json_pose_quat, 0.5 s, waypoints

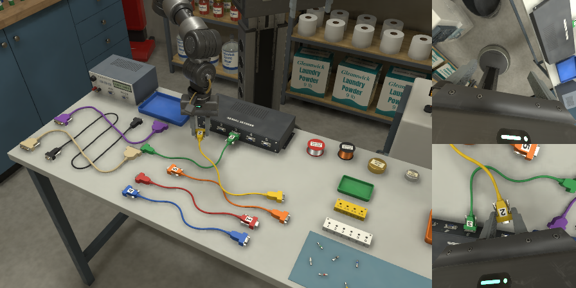R 613 -485 73, 6 -6 -100, -32 -95 3, 31. L 452 -69 336, 0 0 -100, 0 -100 0, 110. Camera 1543 -669 861, -72 18 -67, 27 96 -3
{"right": {"position": [0.613, -0.485, 0.073], "rotation": [0.023, 0.986, -0.163, 0.034], "gripper": 0.031}, "left": {"position": [0.452, -0.069, 0.336], "rotation": [0.001, -1.000, 0.000, 0.000], "gripper": 0.110}}

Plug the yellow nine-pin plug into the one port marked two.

{"right": {"position": [0.601, -0.439, 0.044], "rotation": [0.040, 0.925, -0.376, 0.036], "gripper": 0.000}}
